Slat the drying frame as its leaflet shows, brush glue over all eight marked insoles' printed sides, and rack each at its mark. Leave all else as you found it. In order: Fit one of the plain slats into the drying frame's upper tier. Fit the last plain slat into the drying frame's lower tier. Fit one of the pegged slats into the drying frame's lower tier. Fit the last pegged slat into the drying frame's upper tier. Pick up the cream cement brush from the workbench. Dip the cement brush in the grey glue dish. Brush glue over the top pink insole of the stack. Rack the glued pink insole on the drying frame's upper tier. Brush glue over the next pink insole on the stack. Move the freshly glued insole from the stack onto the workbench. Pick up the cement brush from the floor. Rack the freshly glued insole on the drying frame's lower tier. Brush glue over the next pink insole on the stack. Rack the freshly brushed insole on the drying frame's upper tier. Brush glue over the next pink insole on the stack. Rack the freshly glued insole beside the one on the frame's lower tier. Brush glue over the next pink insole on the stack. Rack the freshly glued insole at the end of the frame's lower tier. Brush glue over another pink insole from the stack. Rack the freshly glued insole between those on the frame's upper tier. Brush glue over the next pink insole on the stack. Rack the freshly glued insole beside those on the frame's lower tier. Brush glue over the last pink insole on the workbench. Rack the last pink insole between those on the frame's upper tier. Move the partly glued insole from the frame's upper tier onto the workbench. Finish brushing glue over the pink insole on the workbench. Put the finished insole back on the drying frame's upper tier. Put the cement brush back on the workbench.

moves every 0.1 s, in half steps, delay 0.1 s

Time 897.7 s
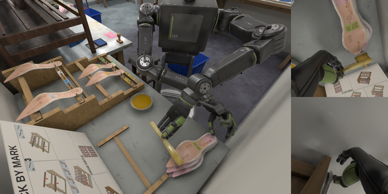C548 R575640321474527407595492470040t514519624i524574625m507574625r490540566l478539560e499612406 L514621310428519433492402481004t514460624i521444624m504440625r487439622l472435610e607562371

hold
Rt505500500
hold
hold
hold
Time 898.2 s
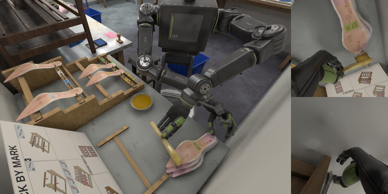C548 R575640321474527407595492471040t514519624i524574625m507574625r490540566l478539560e499612406 L514621310428519433492402481004t514460624i521444624m504440625r487439622l472435610e607562371

L502514504502490507500
L502530507504482511500
L501540511503486508500e489514498
L501536508e489514498
L504522498
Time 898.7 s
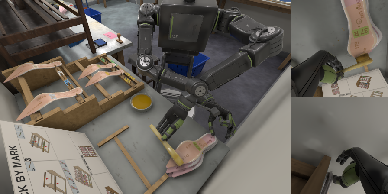C548 R575640321474527407595492470040t514519624i524574625m507574625r490540566l478539560e499612406 L514629311433516427499402478004t513461624i521444624m504440626r487438622l472435610e606565370

L511508488m499503499
L513500482i500508497m499505499l500500499
L510498485t504485495m499506499r500504499
L501498498m500507499l501500499
L492498512m501508498
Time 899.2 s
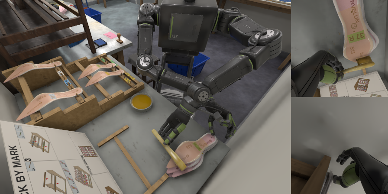C548 R575640321474527407595492470040t514519624i524574625m507574625r490540566l478539560e499612406 L517630308433517427499402479003t513462625i521446624m503441626r487438622l472435609e607566370

L489498519i499507497m502508497
L490498518
L495500506
L502500494499500502500
L508500485
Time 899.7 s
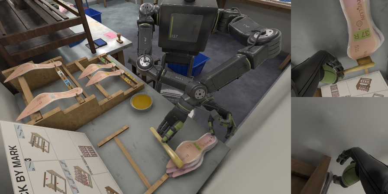C548 R575640321474527407595492471040t514519624i524574625m507574625r490540566l478539560e499612406 L515630309433516427499402479003t513462625i520446623m505442626r487439622l473435609e606566370

L508498485
L501498498
L494498513
L489498519
L490498518
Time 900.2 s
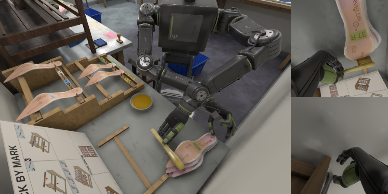C548 R575640321474527407595492470040t514519624i524574625m507574625r490540566l478539560e499612406 L515630309433516427500402479003t513462625i520446623m505442626r487439622l473435609e606566370

L496500505e496496502
L504500493e497500500
L506498487e500502500
L508498488e503504500
L500498500e502500501
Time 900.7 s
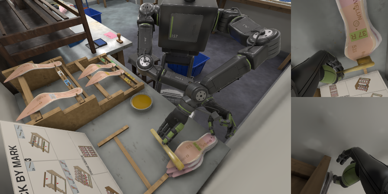C548 R575640321474527407595492471040t514519624i524574625m507574625r490540566l478539560e499612406 L515630307433516427500402479003t513462625i520446623m505442626r487439622l473435609e605566370

L492498515e497500500
L489498522e496494502
L489494519
L491474511
L496454502
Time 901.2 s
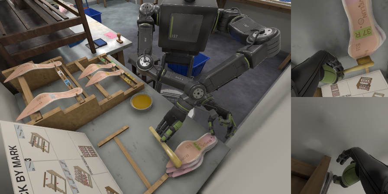C548 R575640321474527407595492471040t514519624i524574625m507574625r490540566l478539560e499612406 L513628311433516427500402479003t514462625i520446624m505443626r487440622l473435609e605564370

Rt506499500 L500440500m499499499l499500501
L500436503500498500500m498496499
L500422506501492496500m498494499e498450511
L502408507501484490500t502486495i500509496m498496499
L502400510502478486500m500501500r500501499
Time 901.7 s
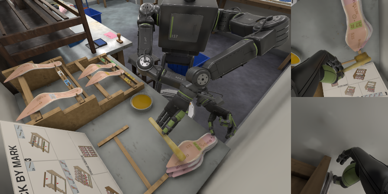C548 R575640321474527407595492471040t514519624i524574625m507574625r490540566l478539560e499612406 L514609311439518423498402479005t514461625i520444624m503438625r487441622l472435610e605552373

L502402513503474481500m501503500
L504402511501472480500
L502402510501472480500
L503402508503472481500
Rt505500501 L505404507503472481500
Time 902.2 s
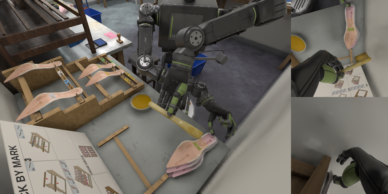C548 R575640321474527407595492471040t515519624i524574625m507574625r490540566l478539560e499612406 L517583313464529411487404474004t514461625i521444624m503440625r487441621l472435610e594537381

L505402507500472482500
L502404507500474482500e430494529
L502416507502476483500e429514520
L503436505502480486500e432520520
L503456503498486490500e449516519
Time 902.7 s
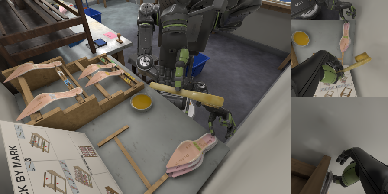C548 R575640321474527407595492471039t515520625i524574625m507574625r490540566l478539560e499611406 L519559314491534406479408468004t514461625i521444624m503441625r487441621l472435610e577536388

L503476503498492496500
L503490503498496499500
L502496501
Rt505499500
hold
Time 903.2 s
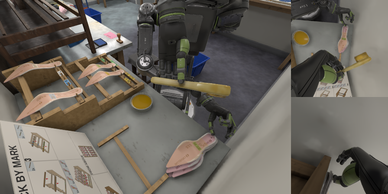C548 R575640321474527407595492471040t515520625i524574625m507574625r490540566l478539560e499612406 L519556314495534406478408468004t514461625i521444624m503441625r487441621l472435610e573537390

hold
Rt505499500
hold
Rt505498500
hold
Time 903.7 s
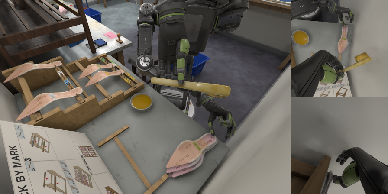C548 R575640321474527407595492471040t515519624i524574625m507574625r490540566l478539560e499612406 L519556314495534406478408468004t514461625i521444624m503441625r487441621l472435610e573537390

hold
R499488502
R497476500
R499478502t503499500
Rt498500500
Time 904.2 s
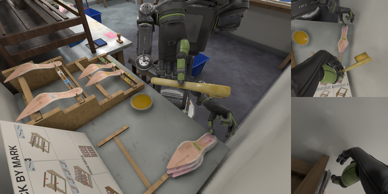C548 R575637320474527407595491470041t519518624i524574625m507574625r490540566l478539560e498610405 L519557314495534406478408468004t514461625i521444624m503441625r487441621l472435610e573536390

Rt496501500
hold
hold
hold
hold
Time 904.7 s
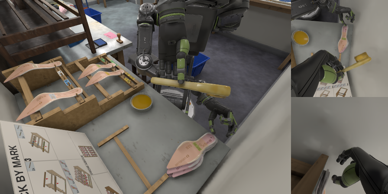C548 R575637321474527407595491470040t515519624i524574625m507574625r490540566l478539560e498610405 L519556314495534406478408468004t514461625i521444624m503441625r487441621l472435610e573536390

R502498501
hold
hold
hold
R502484504t500495500i500505500m500505500
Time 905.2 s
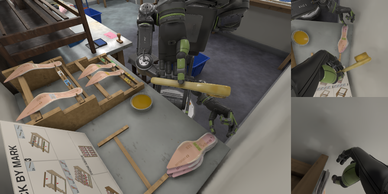C548 R575637320474527407595491470040t515519624i524574625m507574625r490540566l478539560e498610405 L519556314495534406478408468004t514461625i521444624m503441625r487441621l472435610e573536390

R503474505t500488500i500512500m500512500
R500474503505504497500
R494480500511508494500
R490480499518514489500
R486476498523518486500
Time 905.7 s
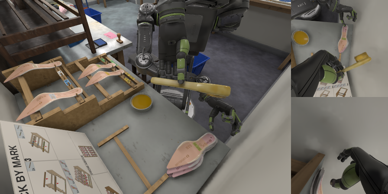C548 R574632321470536412593490464064t515507624i524586625m507586625r490540566l478539560e498607404 L519556314495534406478408468004t514461625i521444624m503441625r487441621l472435610e573536390

R484472497526520485500e505470488
R483474496527520484500e506460484
R483476496527520484500e507452482
R482478493527520487500e508450485
R481482491527520487500e509450487
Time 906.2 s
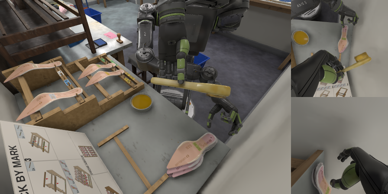C548 R569627319461561431582489444064t515507624i524586625m507586625r490540566l478539560e500596400 L519556314495533406478408468004t514461625i521444624m503441625r487441621l472435610e573536390

R478484489527520484500e508452488
R476488487527520484500e508458491
R476490485526520485500e512470495
R476492482526520485500e517472496
R476494482524518484500e514470496
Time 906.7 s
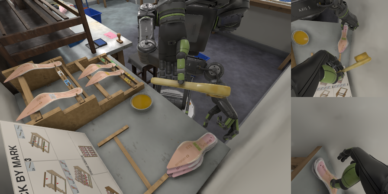C548 R562626316460581457569495427064t515507624i524586625m507586625r490540566l478539560e503585398 L519557314495534406478408468004t514461625i521444624m503441625r487441621l472435610e573536390

R475494483524518484500e520478496
R476496485525518487500e524476500
R482496487519514490500e523480501
R488496492511508494500e516486500
R493496499504504495500
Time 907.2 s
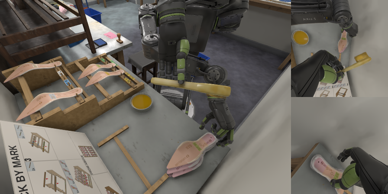C548 R557626312465591479558504418064t515507624i524586625m507586625r490540566l478539560e508579397 L519557314495534406478408468004t514461625i521444624m503440625r487441621l472435610e573537390

R497496500
hold
R500498503
hold
hold
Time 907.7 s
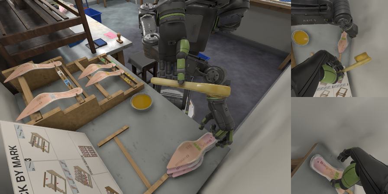C548 R557626312466592480557503418064t515507624i524586625m507586625r490540566l478539560e508579397 L519556314495534406478408468004t514461625i521444624m503441625r487441621l472435610e573536390

hold
hold
hold
hold
hold
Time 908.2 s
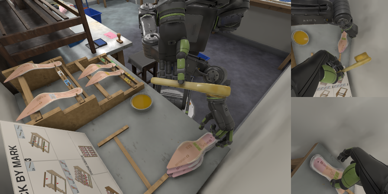C548 R557626312466592479557503418064t515507624i524586625m507586625r490540566l478539560e507579397 L519556314495534406478408468004t514461625i521444624m503441625r487441621l472435610e573536390

hold
hold
hold
hold
hold
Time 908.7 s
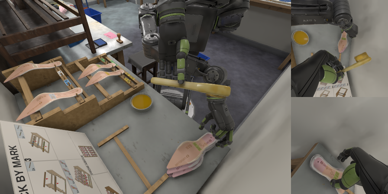C548 R557626312466592479557503418064t515507624i524586625m507586625r490540566l478539560e507579397 L519556314495534406478408468004t514461625i521444624m503441625r487441621l472435610e573536390

hold
hold
hold
hold
hold
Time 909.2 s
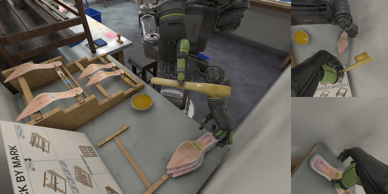C548 R557626312466592479557503418064t515507624i524586625m507586625r490540566l478539560e507579397 L519556314495534406478408468004t514461625i521444624m503441625r487441621l472435610e573536390

hold
hold
hold
hold
hold
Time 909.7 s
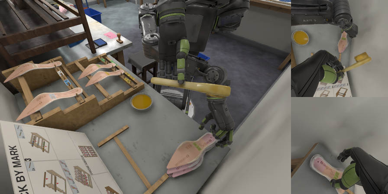C548 R557626312466592479557503418064t515507624i524586625m507586625r490540566l478539560e507579397 L519556314495534406478408468004t514461625i521444624m503441625r487441621l472435610e573536390

hold
hold
hold
hold
R494514498502500501500
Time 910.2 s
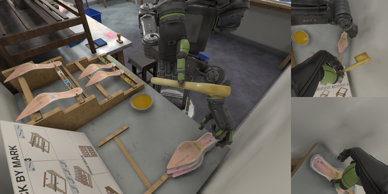C548 R557626312466592479557503418064t515507624i524586625m507586625r490540566l478539560e507579397 L519556314495534406478408468004t514461625i521444624m503441625r487441621l472435610e573536390

R490530494
R485540492500498503500
R485538492
R488530495
R491520498
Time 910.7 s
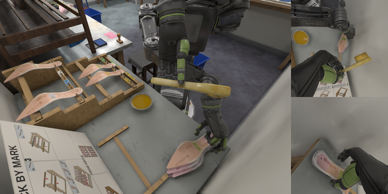C548 R554635310465591480558505419064t515507624i524586625m507586625r490540566l478539560e509584398 L519557314495534406478408468004t514461625i521444624m503441625r487441621l472435610e573536390

R494510500
hold
hold
hold
hold
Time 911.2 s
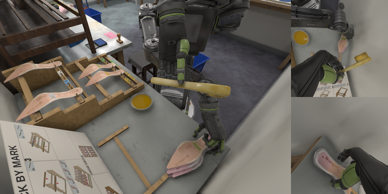C548 R553637310465591480558505419064t515507624i524586625m507586625r490540566l478539560e509585398 L519556314495534406478408468004t514461625i521444624m503441625r487441621l472435610e573536390

hold
R499502502
R497506500
hold
hold
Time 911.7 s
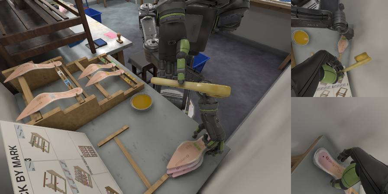C548 R553638309464591480558505419064t515507624i524586625m507586625r490540566l478539560e509586398 L519556314495534406478408468004t514461625i521444624m503441625r487441621l472435610e573536390

hold
Rt501510500i497493500m497493500
Rt502515500i498490500m497491501
Ri498490500m498491501
Ri500491500m500491500
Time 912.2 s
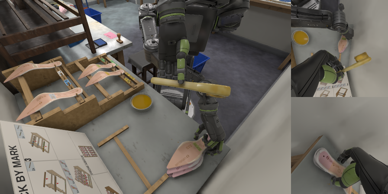C548 R553638309464591480558505419044t517519625i521577625m504578626r490540566l478539560e509586398 L519556314495534406478408468004t514461625i521444624m503441625r487441621l472435610e573536390

Rt500505500i500492500
Rt500507499i500491500m500490498
Rt500511499i499491500m500489498
Rt501515498i499490499m500489498
Rt501517497i499489498m500489497
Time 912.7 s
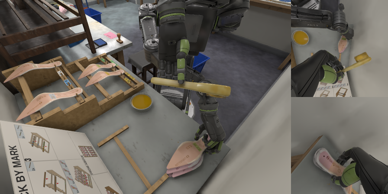C548 R553638309465591480558505419040t517517625i521572626m504572626r490540566l478539560e509586398 L519556314495534406478408468004t514461625i521444624m503441625r487441621l472435610e573536390

Rt501520497i499491498m500489497
Rt500522496i500493498m500489496
hold
hold
hold
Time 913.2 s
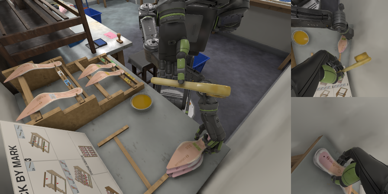C548 R553638309464591480558505419039t517517625i521572626m503571626r490540566l478539560e509585398 L519556314495533406478408468004t514461625i521444624m503441625r487441621l472435610e573536390

hold
hold
hold
hold
hold
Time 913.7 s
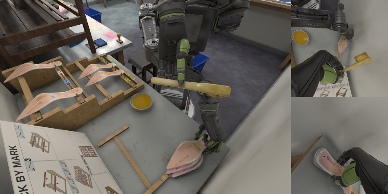C548 R553638309464591480558505419039t517517625i521572626m503571626r490540566l478539560e509585398 L519556314495534406478408468004t514461625i521444624m503441625r487441621l472435610e573536390

hold
hold
hold
hold
hold
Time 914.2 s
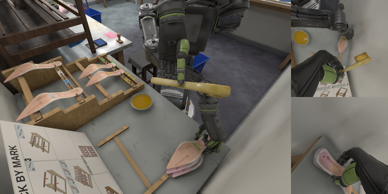C548 R553638309464591480558505419039t517517625i521572626m503572626r490540566l478539560e509585398 L519556314495534406478408468004t514461625i521444624m503441625r487441621l472435610e573536390

hold
hold
hold
hold
hold
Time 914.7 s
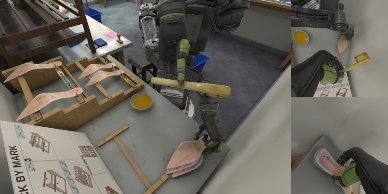C548 R553638309464591480558505419039t517517625i521572626m503572626r490540566l478539560e509585398 L519556314495534406478408468004t514461625i521444624m503441625r487441621l472435610e573536390

hold
hold
hold
hold
hold
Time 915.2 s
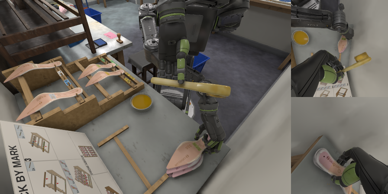C548 R553638309464591480558505419039t517517625i521572626m503572626r490540566l478539560e509585398 L519556314495534406478408468004t514461625i521444624m503441625r487441621l472435610e573536390

hold
hold
hold
hold
hold
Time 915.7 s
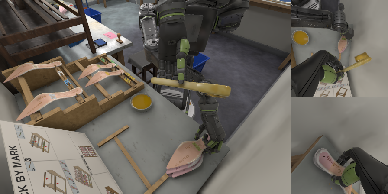C548 R553638309464591480558505419039t517517625i521572626m503572626r490540566l478539560e509585398 L519556314495534406478408468004t514461625i521444624m503441625r487441621l472435610e573536390

R499494502
R499486502
R499480502
R500478503t497500499i500502500m501503500
R500482503i501503500m502505501
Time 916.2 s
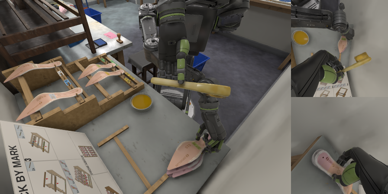C548 R553635309464591480558505419033t516522625i521570625m503570625r490540566l478539560e509584398 L519557314495534406478408468004t514461625i521444624m503441625r487441621l472435610e573536390

Rt497501498i501504500m502506501
Rt499500499i501502500m501503501
Rt500500501i500499500m499499500
Rt500500501m499497500
hold
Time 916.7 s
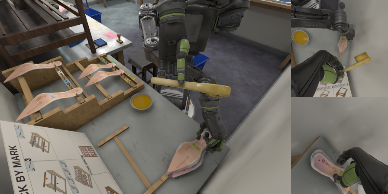C548 R553634309464591480558505419035t514522624i522572625m504573626r490540566l478539560e508584398 L519556314495534406478408468004t514461625i521444624m503441625r487441621l472435610e573536390

hold
hold
Rt499488500i500511500m500509500
hold
Rm500509500
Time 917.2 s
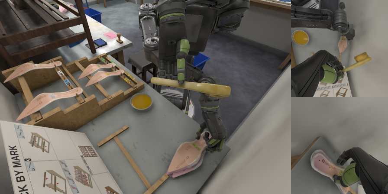C548 R553634309465591480558505419049t513515625i521579625m504578626r490540566l478539560e508584398 L519556314495534406478408468004t514461625i521444624m503441625r487441621l472435610e573536390

hold
hold
hold
hold
hold
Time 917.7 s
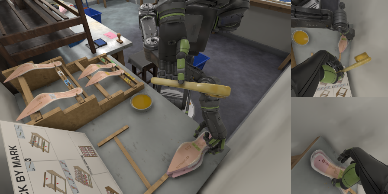C548 R553634309465591480558505419057t513511624i521582625m504582626r490540566l478539560e509584398 L519556314495534406478408468004t514461625i521444624m503441625r487441621l472435610e573536390

hold
hold
hold
hold
hold
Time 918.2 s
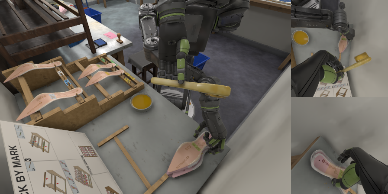C548 R553634309465591480558505419057t513511624i521582625m504582626r490540566l478539560e509584398 L519556314495534406478408468004t514461625i521444624m503441625r487441621l472435610e573536390

hold
hold
hold
hold
hold
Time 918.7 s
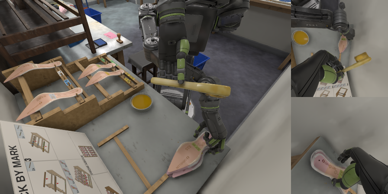C548 R553634309465591480558505419057t513511624i521582625m504582626r490540566l478539560e509584398 L519556314495534406478408468004t514461625i521444624m503441625r487441621l472435610e573536390

hold
hold
hold
hold
hold
